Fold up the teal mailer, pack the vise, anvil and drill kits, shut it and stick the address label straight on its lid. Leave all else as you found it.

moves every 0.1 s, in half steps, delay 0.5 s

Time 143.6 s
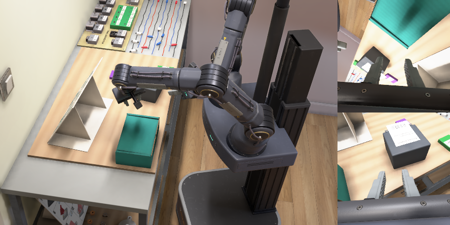C542 R521802624430556544553500585030e580702633 L482789590513586550413534465040e549720537

L478532602535478452500
L480534601532480452500
L485536603531480450500
L494544598529484446500
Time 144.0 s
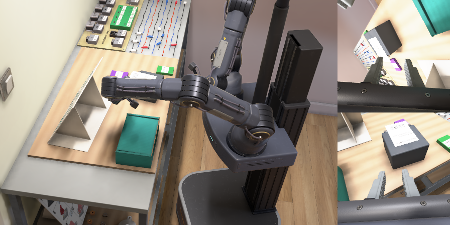C542 R521802624430556545554500584030e580702633 L477794610523564574436567462040e535733540

L505548585527488450500
L508534555518492467500
hold
hold
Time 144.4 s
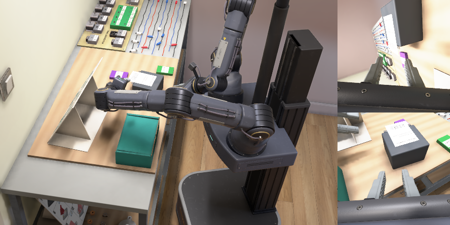C542 R521802624430556545554500584030e580702633 L472801630528535589470592474040e523751546

R503500501 L502500499498500501500
hold
hold
hold
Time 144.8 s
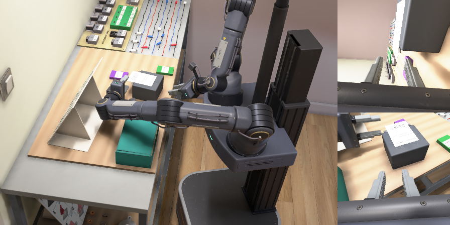C542 R521802624430556545554500584030e580702633 L472809645528512595500599488040e517769553

hold
hold
R502500499 L503500498
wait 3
L508502523504502511495
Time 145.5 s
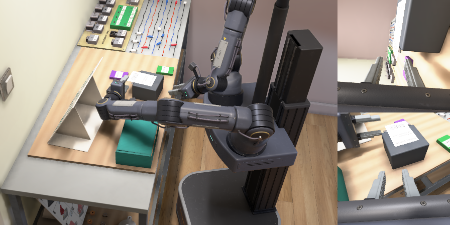C542 R521802624430556545554500584030e580702633 L472809645528512595500599487040e517769553

L514506545507504524500
L518508556513506539500
L517504550516506544500
L515500538513504532495
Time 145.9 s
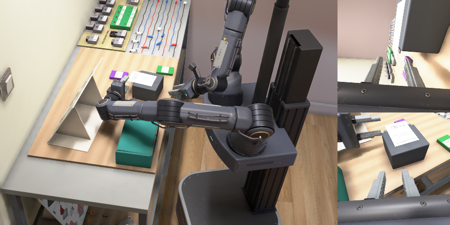C542 R521802624430556545554500584030e580702633 L472809644528512595500599487040e517769553

L510494526507500512500
L505496513503500501495
hold
L502498499500500500495
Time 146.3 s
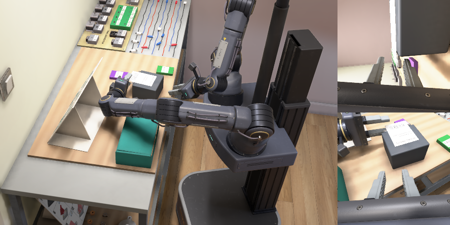C542 R521802624430556545554500584030e580702633 L475810653529512595480598494035e517771556

L502498499
L502498499500500500495
hold
L503498501500500500495
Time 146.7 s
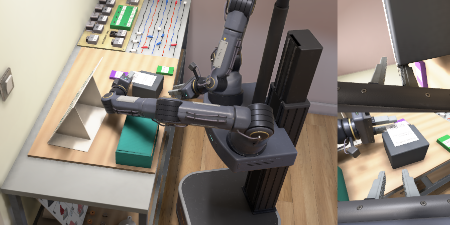C542 R521802624430556545554500584030e580702633 L476810658529510595471596499025e517772559

hold
L502498499500500500497
hold
L500500500500500500497
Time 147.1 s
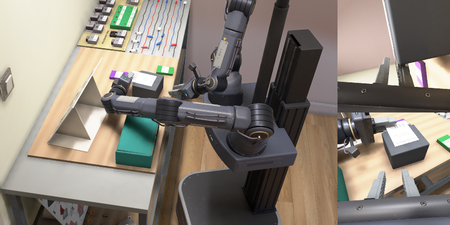C542 R521802624430556545554500584030e580702633 L476810658529510595471596499015e517772559

hold
hold
L500490500
L500470500
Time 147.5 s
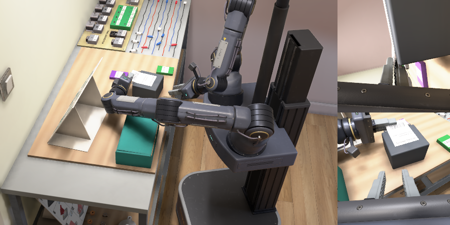C542 R521802624430556545554500584030e580702633 L476810658529509595471596499003e517772559

L502446499
L504432495
L506422474
L505420444
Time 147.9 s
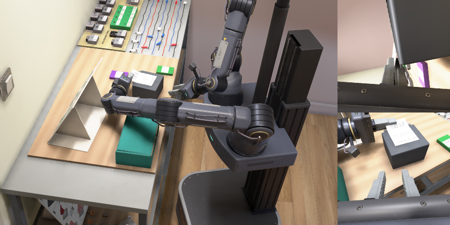C542 R521802624430556545554500584030e580702633 L476809658530507595473596501000e517773559

L504446406499500503500
L504478382
L505498371500498500500
L505498371502496499500e530482419
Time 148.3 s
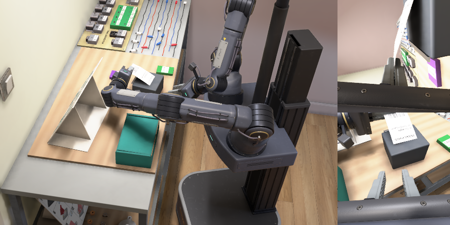C542 R521802624430556545554500584030e580702633 L477798657529509595472596500000e518766557

L506498372502494499500e532484422
L505498371504492500500e534490423
L504498373504492500500e536494429
L505498375504492500500
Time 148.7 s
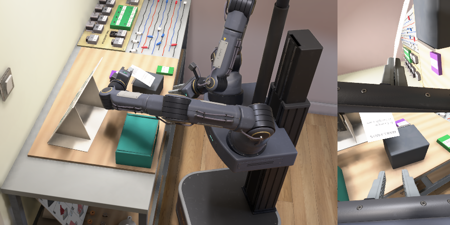C542 R521803624430556545554500584030e580702633 L477789637528510595471596499000e522756544

L505498375504492500500
L505498375504492500500
L503498372504492500500
L503500376506492499500
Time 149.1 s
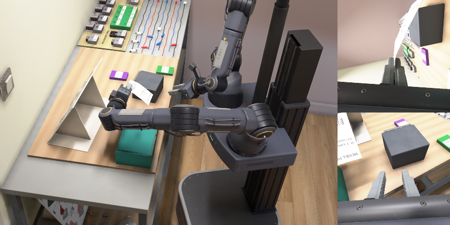C542 R521802624430556545554500584030e580702633 L477789610523508597471596499000e529753527

L503512381506492499500
L503526397506494499500
L504540438
L503544485
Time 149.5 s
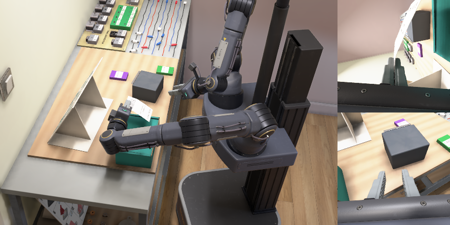C542 R521802624430556545554500584030e580702633 L478789584517505598471596500000e537752513

L502530508
L501510506
L502500503
hold
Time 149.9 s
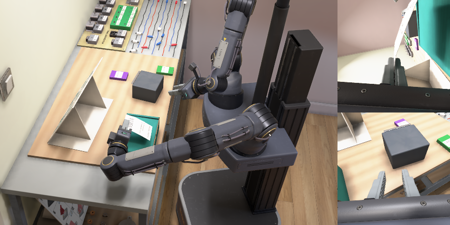C542 R521802624430556545554500584030e580702633 L478792560512500599472596503000e542757504

hold
hold
hold
L500496504
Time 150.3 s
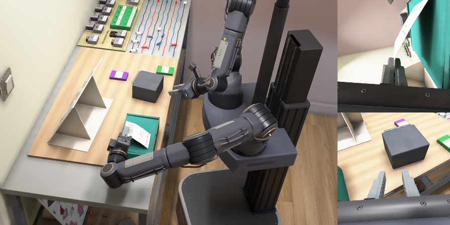C542 R521802624430556545554500584030e580702633 L478798560512500599472596503000e541762504

hold
hold
hold
L505500501500502500500
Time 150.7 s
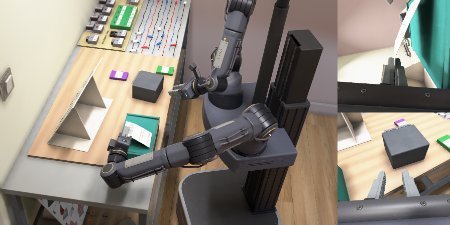C542 R521802624430556545554500584030e580702633 L478798560512500599472596503000e541762504

L510502501500506500500
L508508502
L504512502
L499516503
L497518502
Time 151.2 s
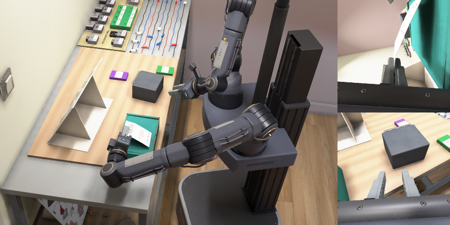C542 R521802624430556545554500584030e580702633 L478798560512500599472596503000e541762504

L495518503
L493518504500500504500
L493518504501500511500
L493518504503500517500
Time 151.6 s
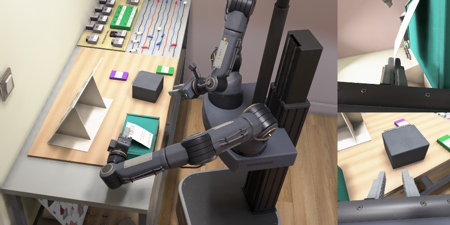C542 R521802624430556545554500584030e580702633 L479800560515500599472596504000e540763504

L495516503503500530500
L498514504505500536510
L499506503503500526509
hold
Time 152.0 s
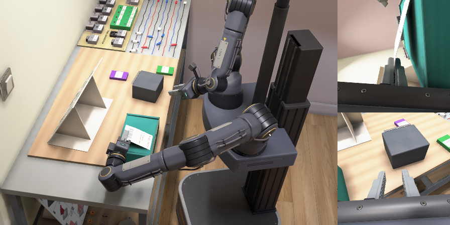C542 R521802624430556545554500584030e580702633 L478804560515500599471595504000e539767505

L501498502
hold
hold
hold
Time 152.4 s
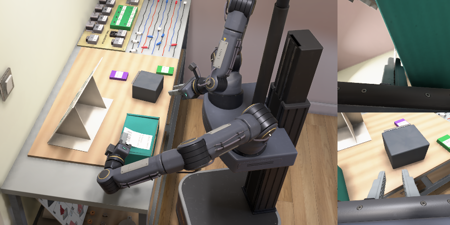C542 R521802624430556545554500584030e580702633 L477807560515500599454589507000e537771505

hold
L495498503
L484494504
L467486507
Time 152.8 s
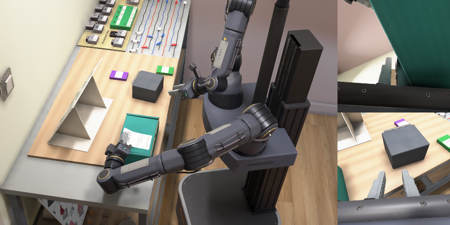C542 R521802624430556545554500584030e580702633 L476807560515500599450586507008e537771505

L455480510496500498500
L468474509478498490500
L491472505454496480500
L514480501441494474500
L526498501440490472500
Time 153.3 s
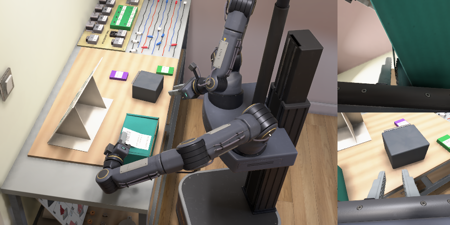C542 R521802624430556545554500584030e580702633 L475807561515500599451587507008e536772506

L529512502441486474500
L528514500440484476500
L528514500441482478500
L526514501445480481500
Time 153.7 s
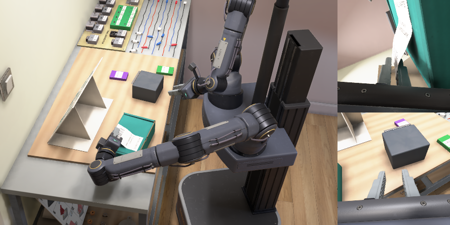C542 R521802624430556545554500584030e580702633 L469802562514514598457590493008e534767511

L516508500465486488500
L507502501
L502500499497500499500
hold
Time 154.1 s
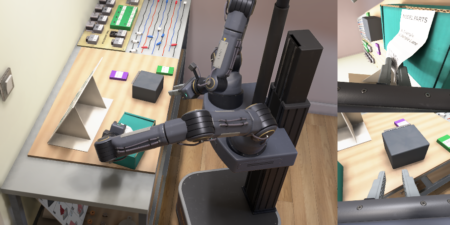C542 R521802624430556545554499584030e580702633 L474804562512551585477585452008e540745515

hold
R480498465497484490500 L504498502501500502497
R457496428496466481500
R445496412495456480500 L501500502
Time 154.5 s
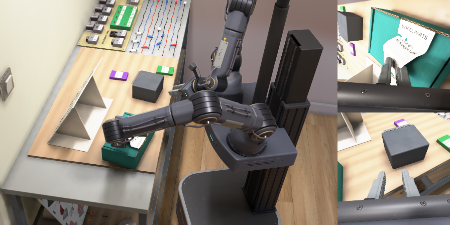C542 R521802624430556545554500584030e580702633 L477806561510570570490571430008e543734521

R445496412496454481500
R446496409497450486500
R446496409496450489500 L503498501500500500497
R447498411493450492500
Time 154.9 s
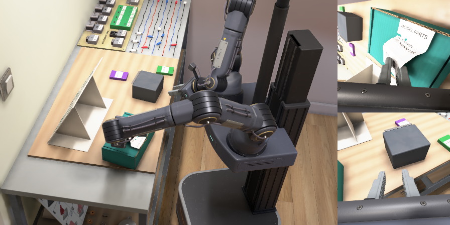C542 R520803622430558542550499586030e579702634 L477806561510571570490571430008e544734521

R444504414494452497500 L501498502
R443524420495458499500
R447540431497470499500
R464542456498482501500
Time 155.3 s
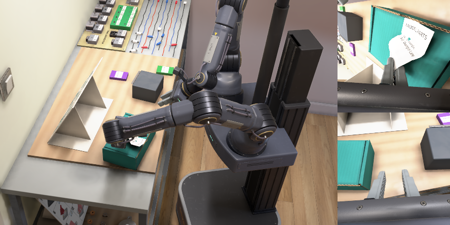C542 R508802603429568517520496598030e572701637 L477806561510570570489571430001e544734521

R487534485
R503524501
R504520502 L502498503503502501500
R501512502 L498496501523504503500
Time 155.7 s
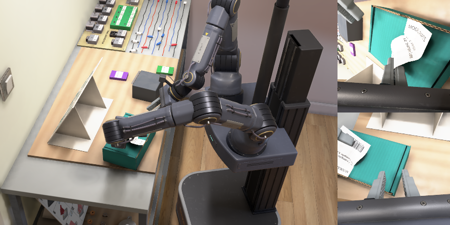C542 R496804585430571492488499599030e564703634 L477806561510570570490571430000e544734521

L495496499545506507500
L493494495558506509500
L492490498561506509500
L492488498559508510500
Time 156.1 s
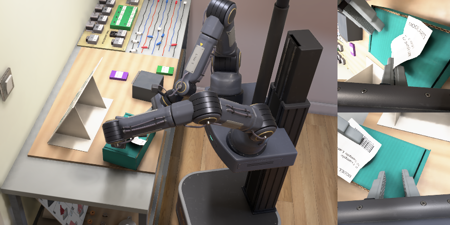C542 R491811580431571486480500598030e561707625 L477806561510570570489571430000e544734521

L494488497559508510500
L495488499562508511500
L496486500558506509500
L496486500535504505500
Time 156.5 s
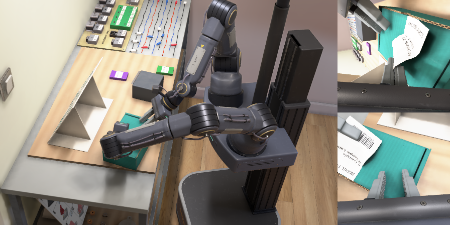C542 R491811580430570486480499598030e562707624 L476805561511550586484586452000e541744514

L495484503
L496482505503500501500
L494484506
hold
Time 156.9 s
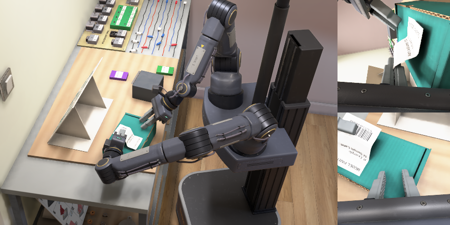C542 R491811580430570486480499598030e562707624 L474803560514511598476597493000e537763507

hold
L501498502
hold
L501496502499500498500
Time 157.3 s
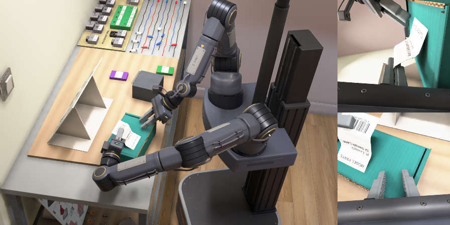C542 R491811580430570486480499598030e562707624 L473800560515495599474596509000e535771508

L499486503496500493500
L499476503495500487500
L504472500495502482500
L511476496494500481500
